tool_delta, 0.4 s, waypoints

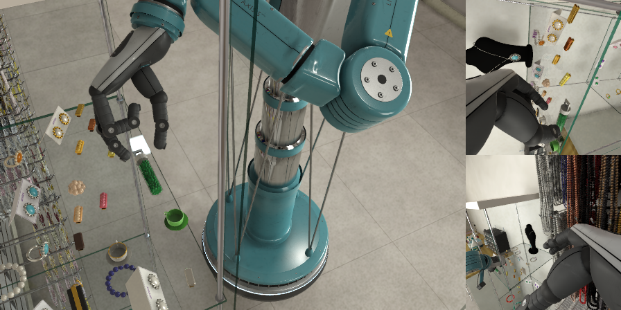R -254 177 826, 52 61 -59, -63 -18 -75, 96, tips 15 -12 123, 21 106 124, 4 106 125. L -102 426 403, 29 74 -60, 90 0 44, 17, tips 15 -24 124, 15 -70 125, 6 -44 74. Camera 465, 2 74 67, 100 -3 0

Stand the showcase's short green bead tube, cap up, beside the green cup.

R500500500 L510500525499499500501t500500500i499500500m500500500
